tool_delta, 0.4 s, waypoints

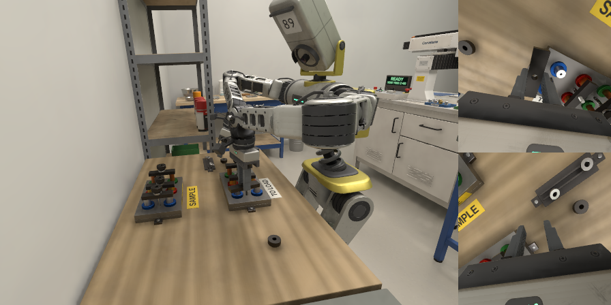R -47 347 979, -34 94 7, 22 1 98, 34. L 32 340 667, 0 100 -1, -37 1 93, 26. Base. Camera 440, -1 33 94, 100 4 0

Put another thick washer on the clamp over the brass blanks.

R536550552518526463500 L466551493499500524476 B500500500
